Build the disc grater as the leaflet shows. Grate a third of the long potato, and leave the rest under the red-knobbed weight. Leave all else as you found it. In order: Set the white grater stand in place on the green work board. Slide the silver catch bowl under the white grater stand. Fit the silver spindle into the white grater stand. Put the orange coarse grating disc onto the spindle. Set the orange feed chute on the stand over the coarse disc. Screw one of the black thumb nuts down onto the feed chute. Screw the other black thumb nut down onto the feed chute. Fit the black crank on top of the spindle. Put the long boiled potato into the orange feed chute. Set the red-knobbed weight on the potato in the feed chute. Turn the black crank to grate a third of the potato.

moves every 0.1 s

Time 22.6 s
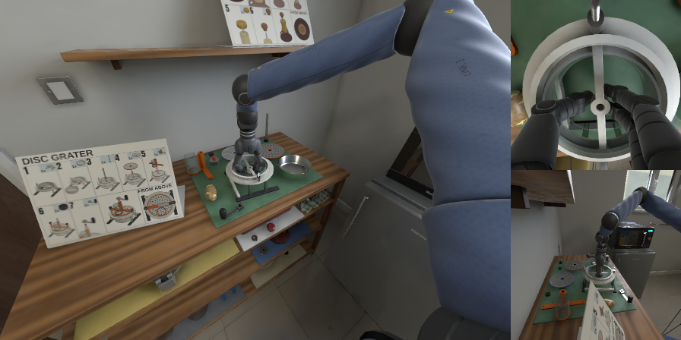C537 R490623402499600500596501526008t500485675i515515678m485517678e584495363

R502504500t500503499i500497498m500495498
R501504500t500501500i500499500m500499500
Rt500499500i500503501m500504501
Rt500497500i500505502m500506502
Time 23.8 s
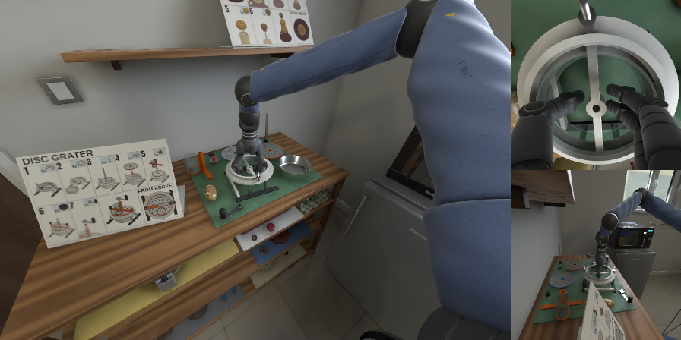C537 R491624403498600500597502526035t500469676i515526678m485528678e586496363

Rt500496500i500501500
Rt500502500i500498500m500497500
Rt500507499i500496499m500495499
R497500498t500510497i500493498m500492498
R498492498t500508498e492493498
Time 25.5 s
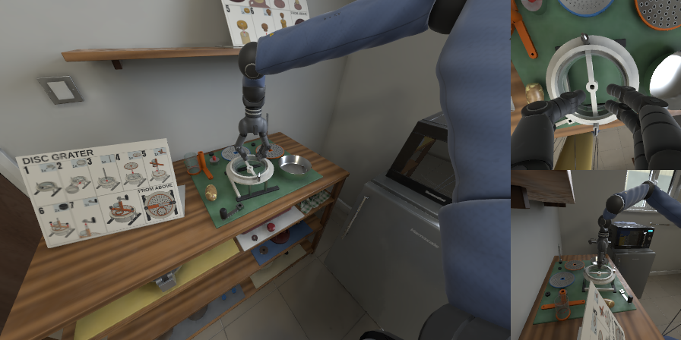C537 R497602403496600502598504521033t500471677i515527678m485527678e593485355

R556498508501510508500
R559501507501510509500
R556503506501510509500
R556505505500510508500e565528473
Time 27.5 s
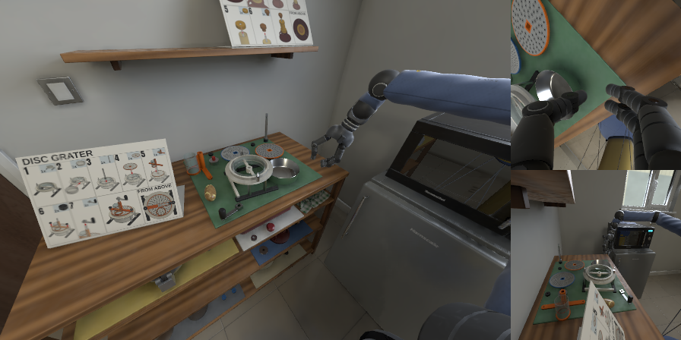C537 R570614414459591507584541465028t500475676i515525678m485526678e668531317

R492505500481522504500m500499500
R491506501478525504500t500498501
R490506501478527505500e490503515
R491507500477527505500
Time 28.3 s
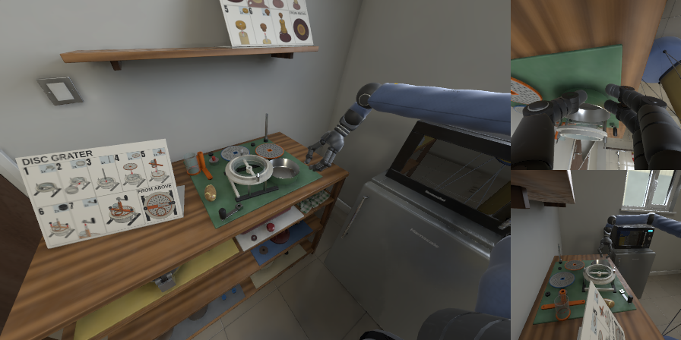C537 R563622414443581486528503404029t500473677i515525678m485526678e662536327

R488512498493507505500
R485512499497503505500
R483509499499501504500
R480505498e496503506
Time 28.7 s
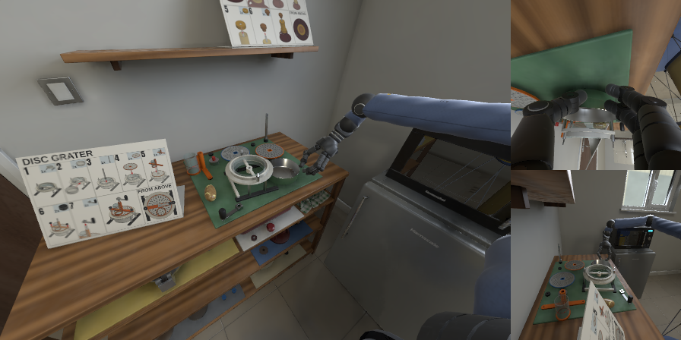C537 R556627414438577484524499403029t500473677i515525678m485526678e662541328

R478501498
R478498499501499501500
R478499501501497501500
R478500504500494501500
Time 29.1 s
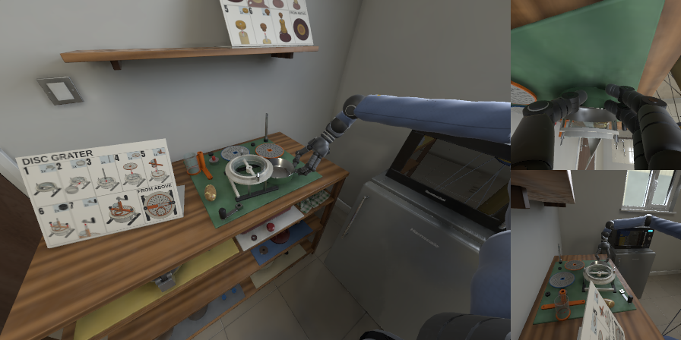C537 R546627415438576483527500404029t500473677i515525678m485526678e658540333

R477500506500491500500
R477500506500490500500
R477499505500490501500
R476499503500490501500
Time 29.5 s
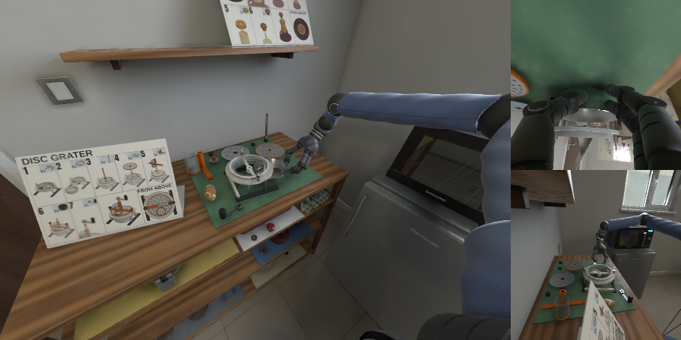C537 R537628417441576473542500409029t500473677i515525678m485526678e647538344

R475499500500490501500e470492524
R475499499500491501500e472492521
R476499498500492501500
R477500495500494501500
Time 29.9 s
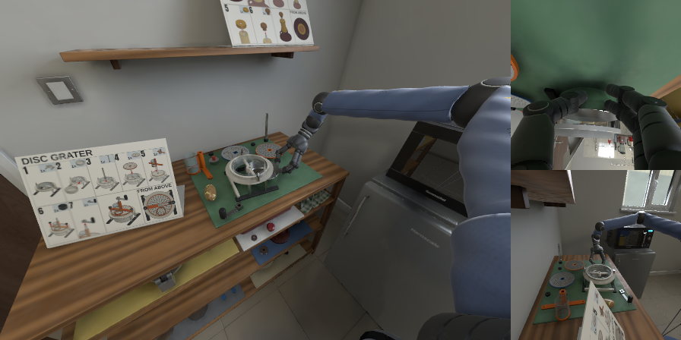C537 R526628417444575464554500416029t500473677i515525678m485526678e636534352

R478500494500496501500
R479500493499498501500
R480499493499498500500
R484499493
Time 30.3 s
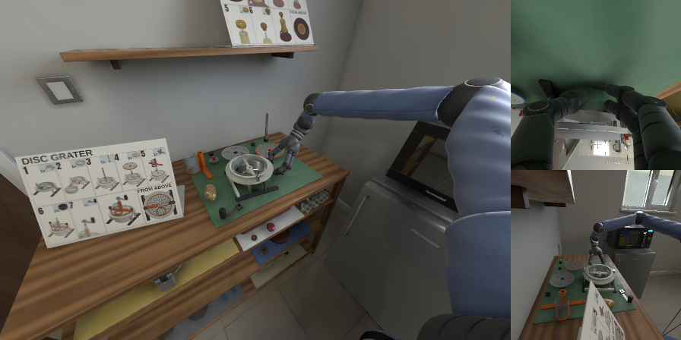C537 R519628415445574462557500418029t500473677i515525678m485526678e631534356

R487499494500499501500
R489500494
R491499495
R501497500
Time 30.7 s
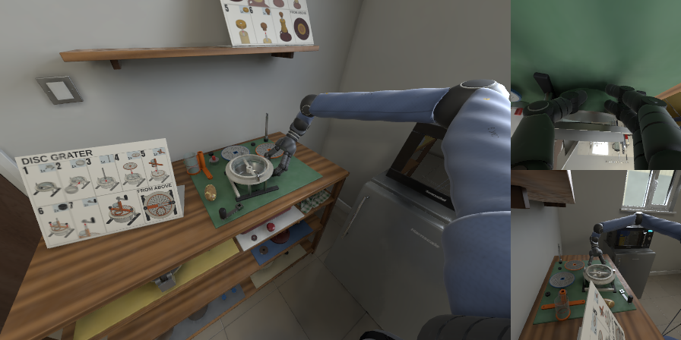C537 R514629412444573461558500418029t500473677i515525678m485526678e630536357

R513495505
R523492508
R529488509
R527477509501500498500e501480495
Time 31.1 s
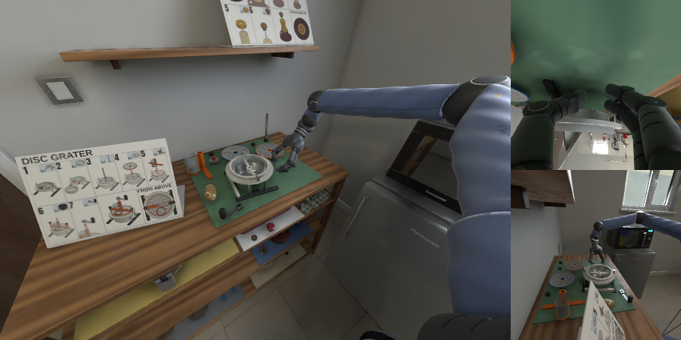C537 R525625417444573461557500418029t500473677i515525678m485526678e632533355

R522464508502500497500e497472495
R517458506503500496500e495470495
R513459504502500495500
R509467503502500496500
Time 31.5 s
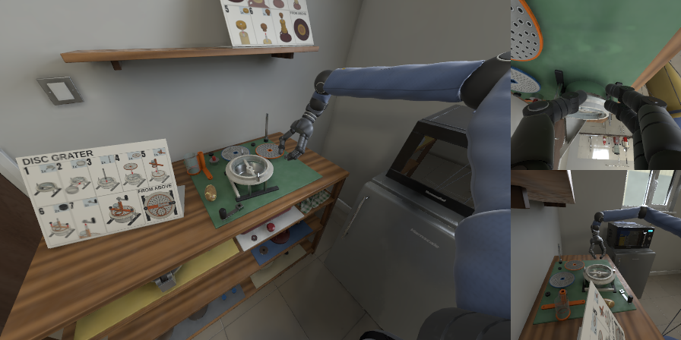C537 R533608420448578465557500418029t500473677i515525678m485526678e632521352

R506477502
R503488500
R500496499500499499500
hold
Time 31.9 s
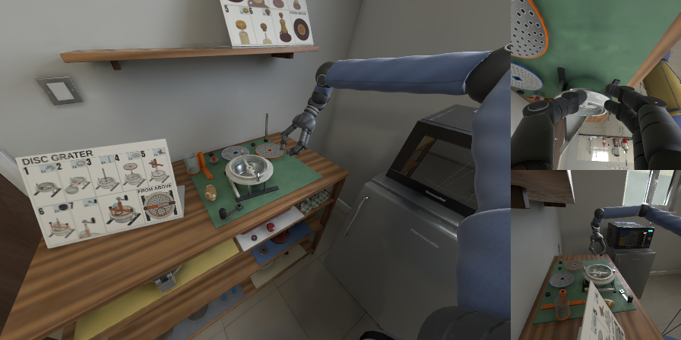C537 R534604421449579465557500418029t500473677i515525678m485526678e631517351

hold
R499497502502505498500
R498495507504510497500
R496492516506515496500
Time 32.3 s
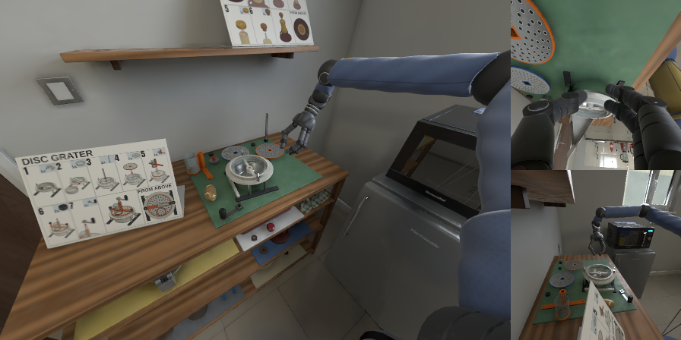C537 R534604424449582473548502413029t500473677i515525678m485526678e634518349

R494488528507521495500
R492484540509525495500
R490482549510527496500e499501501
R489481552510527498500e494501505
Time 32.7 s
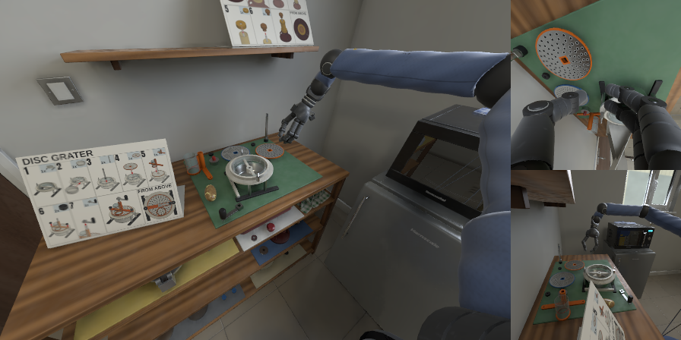C537 R530597444450587503513511402029t500473677i515525678m485526678e636519348

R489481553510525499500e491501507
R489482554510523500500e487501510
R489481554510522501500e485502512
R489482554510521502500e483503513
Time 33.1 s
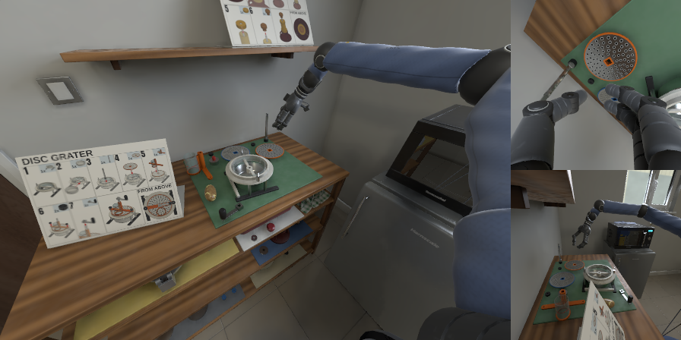C537 R526591466455585527484522404029t500473677i515525678m485526678e630518352

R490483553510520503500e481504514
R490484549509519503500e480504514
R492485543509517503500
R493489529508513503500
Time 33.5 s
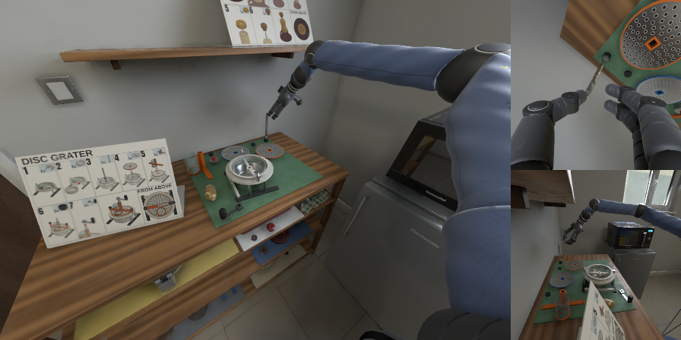C537 R522584490462577551455533417029t500473677i515525678m485526678e621519358

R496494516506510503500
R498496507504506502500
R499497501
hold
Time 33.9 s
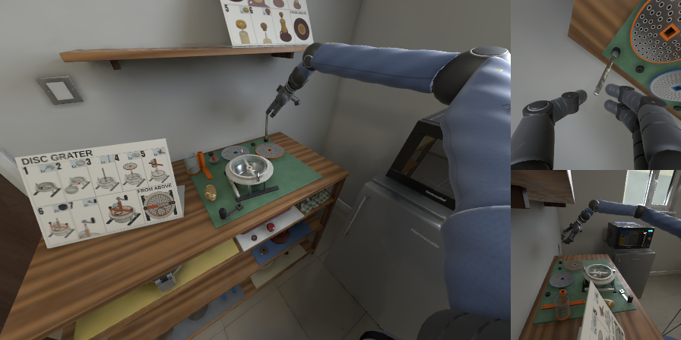C537 R522583493464574557449535422029t500473677i515525678m485526678e621520359

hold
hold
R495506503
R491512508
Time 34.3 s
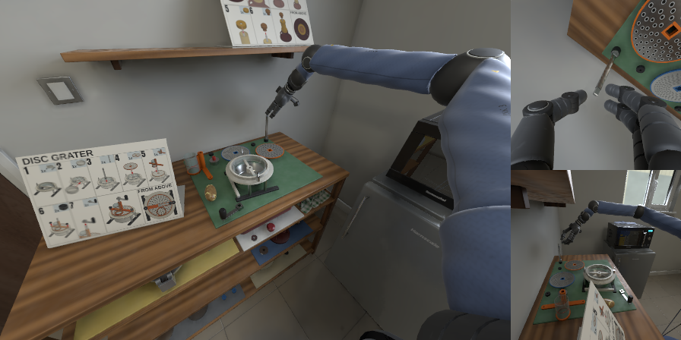C537 R521585495464574557449535422029t500473677i515525678m485526678e620521359

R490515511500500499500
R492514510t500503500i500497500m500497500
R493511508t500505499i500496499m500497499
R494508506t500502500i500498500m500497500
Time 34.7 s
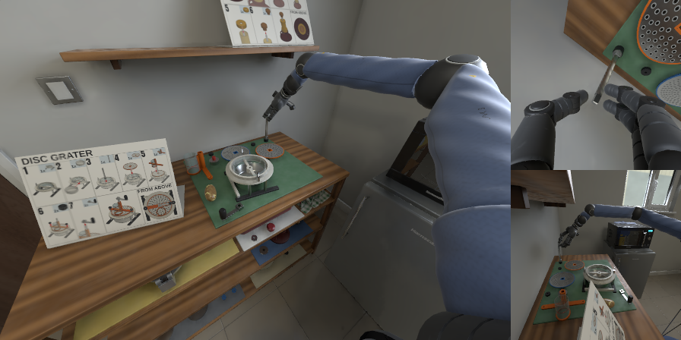C537 R517592499465575556449535422024t500476676i515523678m485524678e615524363

R496504503t500505498i500496499m500497499
R499500500t500499500i500500501m500499500
hold
Rt500502501i500497500m500498501
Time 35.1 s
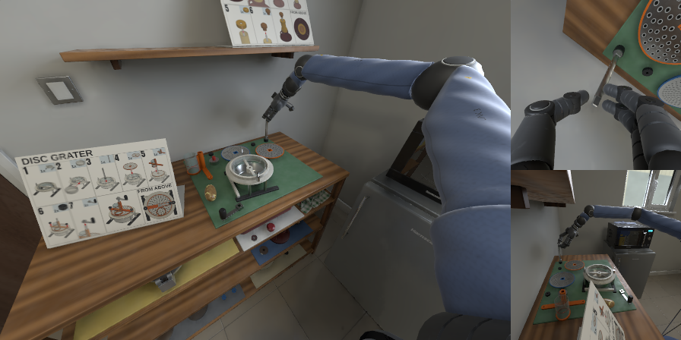C537 R517593500465575557449535422022t500477676i515522678m485522677e614525364

Ri500494500m500497501
Rm500496501
Rt500505500i500495500m500495500
Rt500505500i500494500m500494500
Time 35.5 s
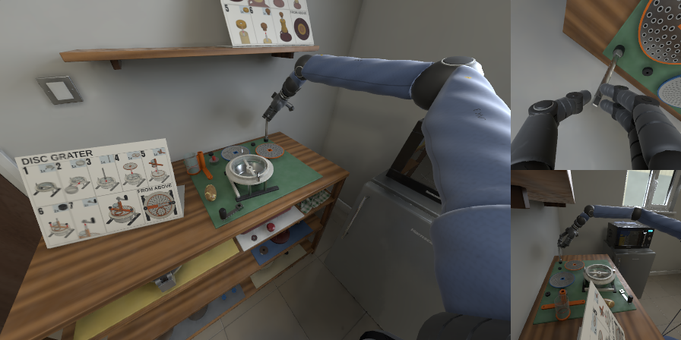C537 R517593500465575557449536422014t500481676i515516678m485519678e614525364

Rt500505500i500494500m500494500
Rt500505500i500494500m500495500
Rt500505500i500494500m500494500
Rt500505500m500494500
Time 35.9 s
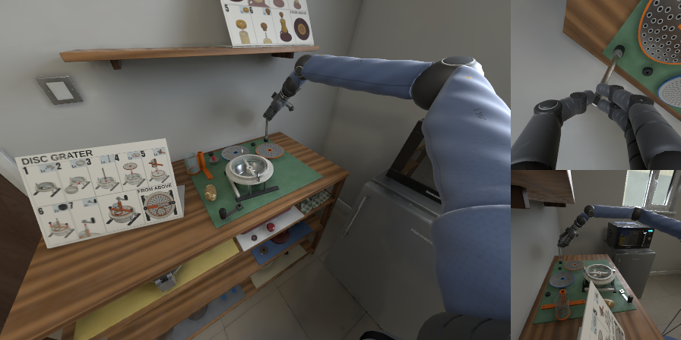C537 R517593500465575557449536422002t500486677i515510678m485513679e614525364

Rt500503499i500497499m500496499
Rt500509495i500493496m500491495
Rt500516492i500489494m500486493
Rt500517491i500489494m500485492
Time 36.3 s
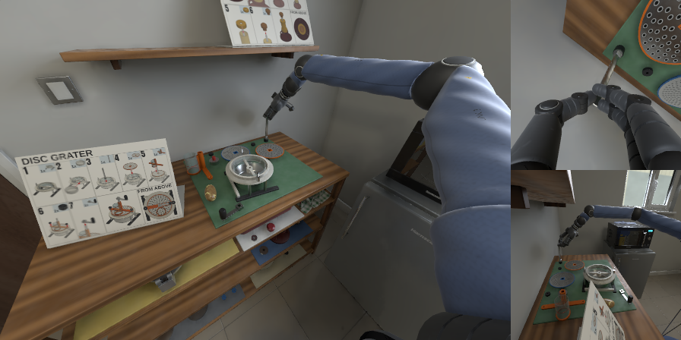C537 R517593500465575557449535422000t500489675i515503676m485512678e614525364

Ri500491496m500483493
hold
Rt500515493
Rm500482492
R499497499
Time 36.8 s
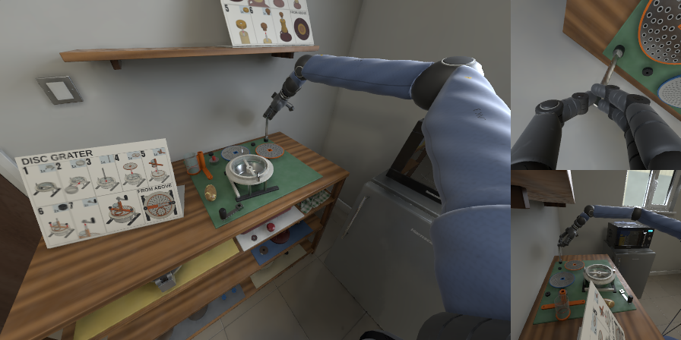C537 R517593500465575557449535422000t500490675i515501675m485512678e614525364

R499490499
R499481498e496493500
R499474498e495489499
R498471494e497489498
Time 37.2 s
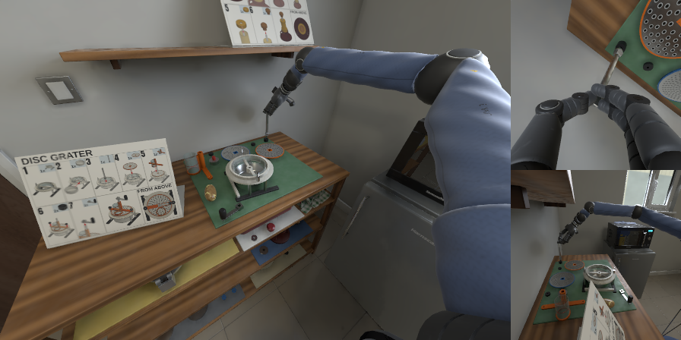C537 R517585500465574557449535422000t500490675i515501675m485512678e613521363

R494474478e507490493
R490480460e517492488
R489482450e521494486
R488482447e520493486
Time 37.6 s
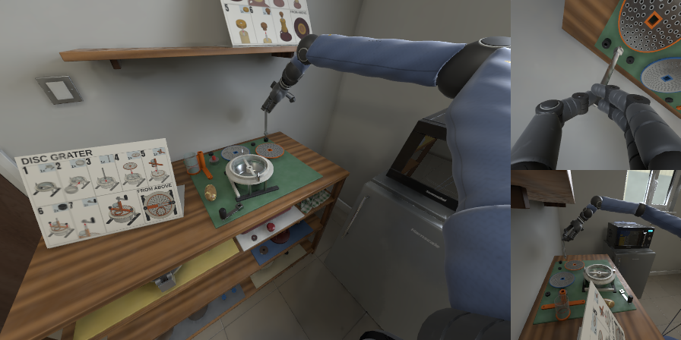C537 R513576482465574557449536422000t500490675i515501675m485512678e620516357

R487482448e517492487
R486483448e515492487
R486482448e513492488
R486481448e512491488
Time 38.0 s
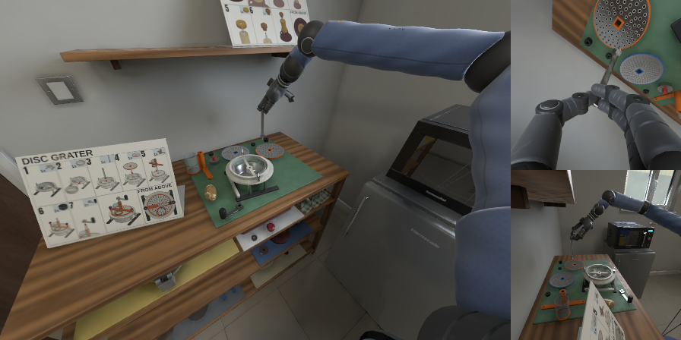C537 R508569460465574558449536422000t500490675i515501675m485512678e627512351

R487479448e510489488
R487481448e508489489
R486484447499500500500e506489490
R486489446e506491491
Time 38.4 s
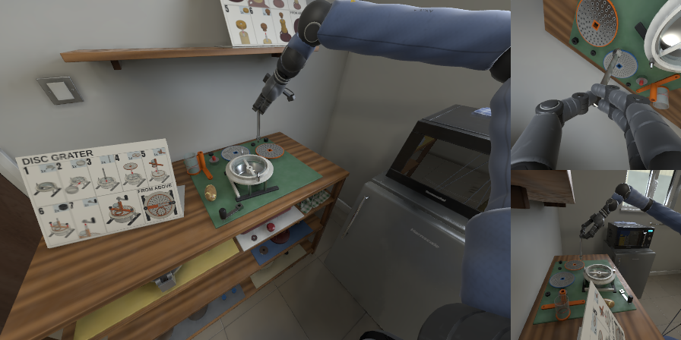C537 R503562437465574558448536423000t500490675i515501675m485512678e631506346

R488496446e506494492
R489502446e505495493
R489507446e503496495
R488508449499500500500e501496497
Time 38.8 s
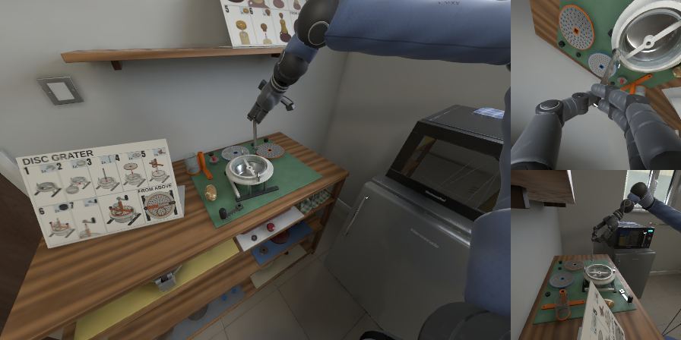C537 R499565414465574558448536423000t500490675i515501675m485512678e633502343

R490509460e499498499
R492508472t500514493m500481491
R496505486
R499501495
